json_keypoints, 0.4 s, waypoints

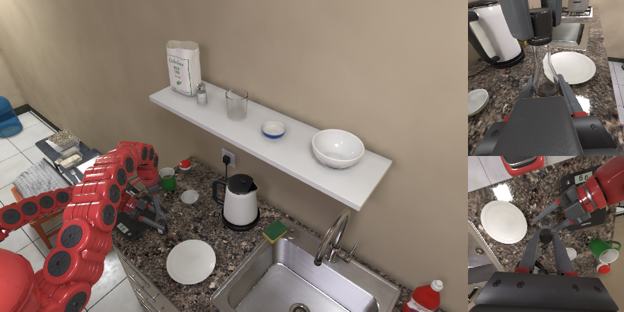R 622 116 212, 0 0 -100, 34 94 0, 27. L 631 100 103, 37 -84 -39, -92 -40 0, 46. Camera 210 -644 1161, 57 49 -65, 65 -76 0
{"right": {"points": [622.4, 115.9, 332.3, 614.5, 94.3, 212.2, 630.4, 138.1, 212.3]}, "left": {"points": [586.8, 201.5, 149.3, 601.2, 87.0, 102.9, 661.4, 113.3, 103.1]}}

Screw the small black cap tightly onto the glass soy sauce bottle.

{"right": {"points": [623.9, 116.5, 335.1, 615.2, 112.9, 215.1, 633.6, 120.8, 215.2]}, "left": {"points": [587.7, 202.7, 151.3, 606.6, 90.2, 104.7, 657.6, 112.6, 104.6]}}
